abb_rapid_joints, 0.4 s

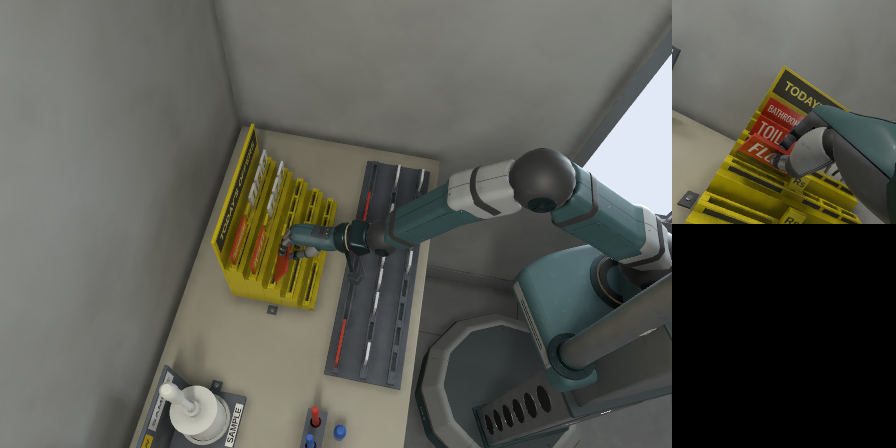R joints -68 48 100 -37 12, 306 660 148, 8 54 -84, 48 72 51, 0, tips 16 38 124, 17 54 125, 6 44 63. Torso joints 703. Base. Camera -200 691 1245, 45 -13 -88, -22 -98 3
MoveAbsJ [-67.8,48.3,99.8,-36.7,12.5], vmax, fine, tool0;
g_MoveTo 0.0;
Set_thumb [16.0,37.9,123.7];
Set_index [17.2,54.2,125.4];
Set_middle [6.1,44.5,63.4];
Set_torso [703.1];
Set_base [0.0,0.0,0.0];

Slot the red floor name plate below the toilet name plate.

MoveAbsJ [-67.3,48.9,99.7,-36.7,16.0], vmax, fine, tool0;
Set_thumb [16.8,46.8,120.8];
Set_index [18.2,44.9,121.8];
Set_middle [6.1,44.4,63.2];
